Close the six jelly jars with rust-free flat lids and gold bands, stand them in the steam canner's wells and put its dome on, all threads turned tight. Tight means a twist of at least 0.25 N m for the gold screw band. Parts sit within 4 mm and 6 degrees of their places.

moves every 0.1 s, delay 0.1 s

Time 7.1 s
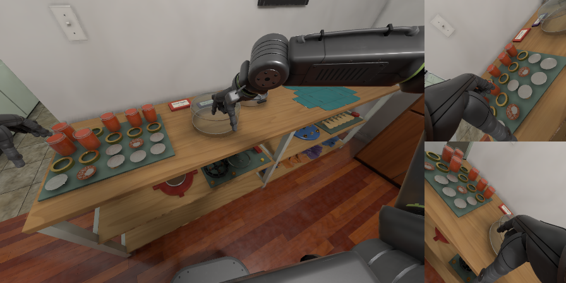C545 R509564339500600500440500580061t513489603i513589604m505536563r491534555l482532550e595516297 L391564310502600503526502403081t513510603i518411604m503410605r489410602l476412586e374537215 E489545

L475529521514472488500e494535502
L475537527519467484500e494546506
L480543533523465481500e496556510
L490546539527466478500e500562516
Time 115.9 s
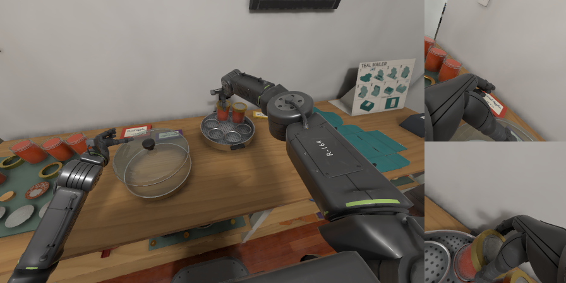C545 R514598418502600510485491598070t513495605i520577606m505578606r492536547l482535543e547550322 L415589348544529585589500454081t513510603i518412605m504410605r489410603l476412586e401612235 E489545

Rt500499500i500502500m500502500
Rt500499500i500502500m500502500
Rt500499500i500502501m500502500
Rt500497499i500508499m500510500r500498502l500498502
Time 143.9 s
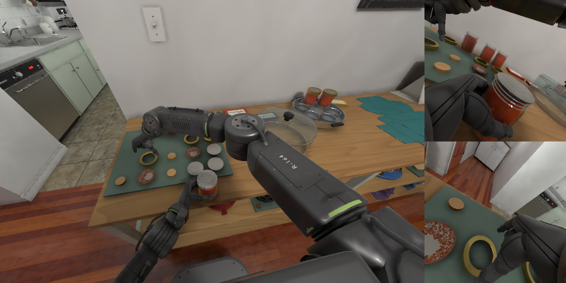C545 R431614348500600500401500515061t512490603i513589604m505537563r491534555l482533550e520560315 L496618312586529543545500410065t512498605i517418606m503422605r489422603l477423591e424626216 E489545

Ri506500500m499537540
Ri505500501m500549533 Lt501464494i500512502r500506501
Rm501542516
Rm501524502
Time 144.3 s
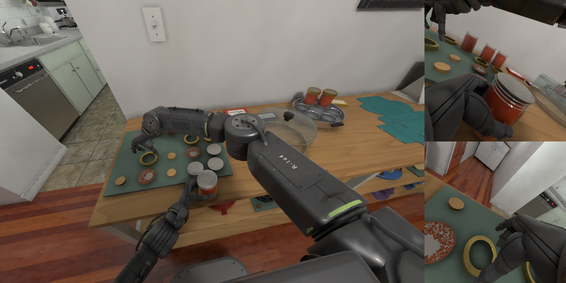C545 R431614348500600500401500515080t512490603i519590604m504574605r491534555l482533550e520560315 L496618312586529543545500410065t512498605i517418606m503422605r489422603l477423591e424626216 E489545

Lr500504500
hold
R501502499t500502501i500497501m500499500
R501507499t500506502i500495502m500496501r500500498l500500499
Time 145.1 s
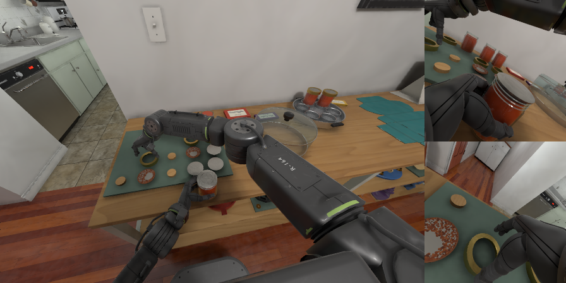C545 R431621348500600500401500515081t512493604i520586605m505587605r492534555l482533550e520566314 L496618312586529543545500410065t513498605i517418606m503422605r489422603l477423591e424626216 E489545

R501513499
hold
hold
Ri501503499
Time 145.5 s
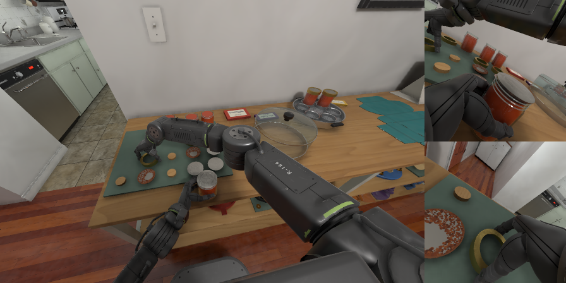C545 R431624348500600500401500515081t512491604i519584606m505587605r492534555l482533550e519568313 L496618312586529543545500410065t513498605i517418606m503422605r489422603l477423591e424626216 E489545

Ri501504499
Ri501504499
Rt500505501i500500499m500498500
Rt500507501i500496500m500495500
Ri500495501
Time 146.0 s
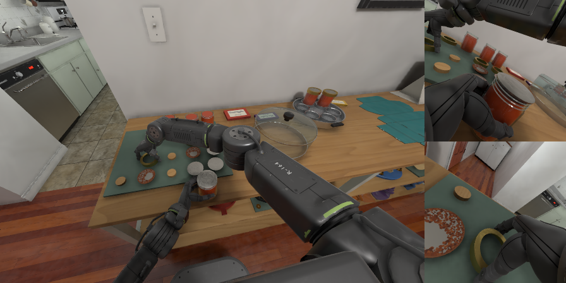C545 R431624348500600500401500515080t513494604i520586605m505586605r492534555l482533550e519568313 L496618312586529543544500410065t513498605i517418606m503422605r489422603l477423591e424626216 E489545

Rt500504500i500494500m500495500
Ri500495500m500495500
Rt500501500i500501500m501500500
Rt500515501i500496501m500495500r500500499l500500499
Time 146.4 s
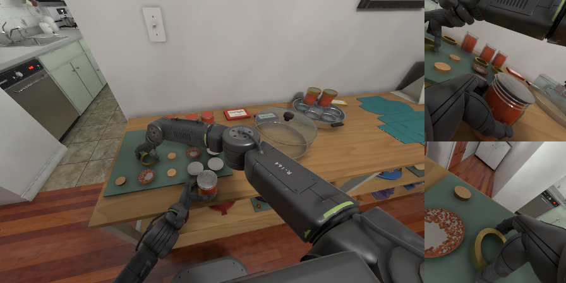C545 R431624348500600500401500515072t513496604i520581605m505581605r492534555l482533550e519568313 L496618312586529543544500410065t513498605i517418606m503422605r489422603l477423591e424626216 E489545

Rt501530500i499489502m500489500r500500497l501500498
Rt502538497i499482501m500482498
Rt502535497i499481501l501501498
Rt502535496i498480501m500480498r500500498l501500498
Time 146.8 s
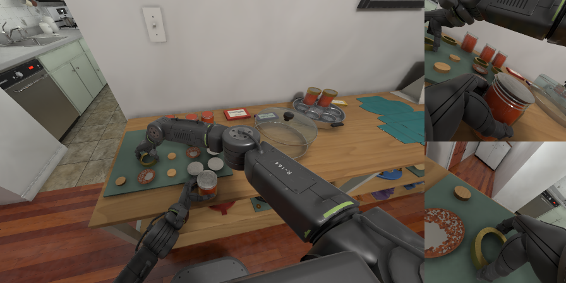C545 R431624348500600500401500515068t513501605i520582606m505582605r492534553l482533548e519568313 L496618312586529543544500410065t513498605i517418606m503422605r489422603l477423591e424626216 E489545

Rr500500498
R501498499r500500498l500500498
R502496499501499500500r500500498l500500498
R504491497501497500500
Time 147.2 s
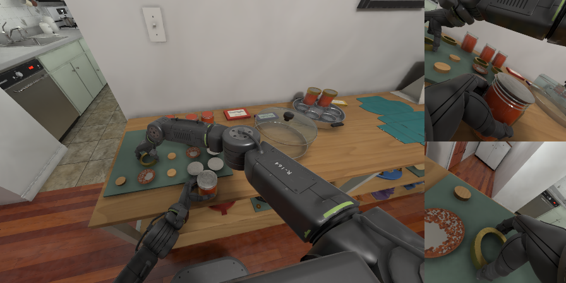C545 R431624347500600500401500515068t513501605i520581606m505581605r492534551l483533546e520568314 L496618312586529543544500410065t513498605i517418606m503422605r489422603l477423591e424626216 E489545

R511484494500491500500r500500498l500500498
R520478489500484500500
R532472482500473500500
R542470477500463500500r500501499l500501499
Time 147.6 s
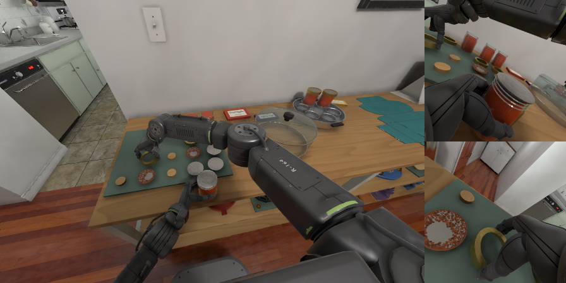C545 R435619345500600501400500502068t513501605i520581606m505581605r492534549l482533544e527566317 L496618312586529543544500410065t513498605i517418606m503422605r489422603l477423591e424626216 E489545

R549471473499454500500e536496510 L500500499500502500500
R552474472499449499500e529495507 L500500500500505500500
R551477472499446499500e520485506 L500500500500509500500
R550479472499445499500i499481501r500501499l500501499e515474505 L500500501500513500500
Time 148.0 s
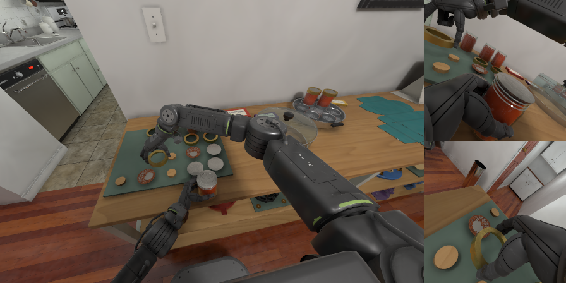C545 R451609337500600502413501451068t513501605i520581606m505581605r492535548l482534544e539563320 L496618312587529540541500409065t513498605i517418606m503422605r489422603l477423591e420624218 E489545

R550481472499444499500e510461505 L500500501500517500500
R550482471498444499500e503441501 L500500501500520500500
R551483471498444499500e494419493 L499500502500521500500
R553483471498446499500e483404481 L499500502500522500500
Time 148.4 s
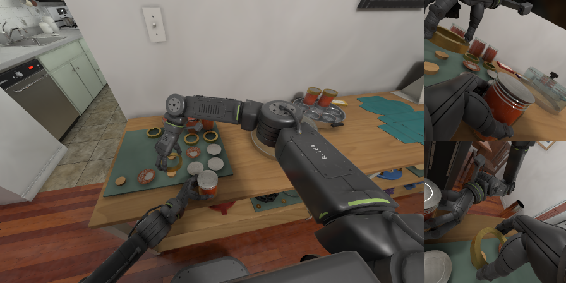C545 R468603327499600502461502408068t513501605i520581606m505581605r492535547l482535543e542545321 L496618312593529522522500403065t513498605i517418606m503422605r489422603l477423591e405616230 E489545

R556486472499448499500e478408471 L498500502500520500500
R557488473499452498500e482424468 L498500502500517501500
R552493475499459498500e493451476 L498500502500513501500
R543498479499468498500e504473487 L498500501499509501500
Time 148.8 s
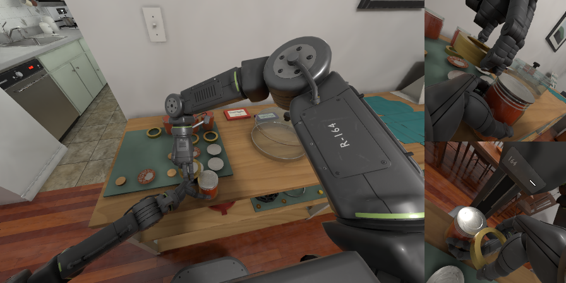C545 R486599318499600502521502402068t513501605i520581606m505581605r492535547l482535543e538517312 L496618312596529500500501400065t513498605i518418606m503422605r489422603l477423591e395604245 E489545

R530502485499478499500e508491496 L499500501
R518504491499487499500e507500501
R509503495e504504503 L500500500500501500500
hold
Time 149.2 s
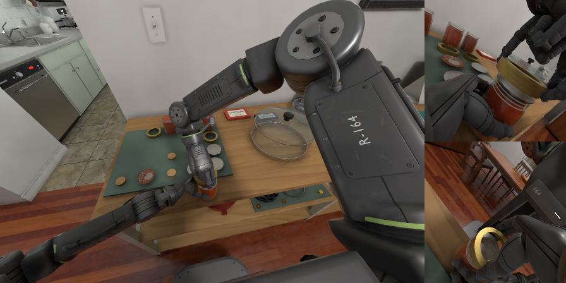C545 R496600313499600501545501411068t513501605i520581606m505581605r492535547l482535543e540515311 L496618312596529494494500400065t513498605i518418606m503422605r489422603l477423591e392600248 E489545

hold
hold
hold
R500502500
R500504500
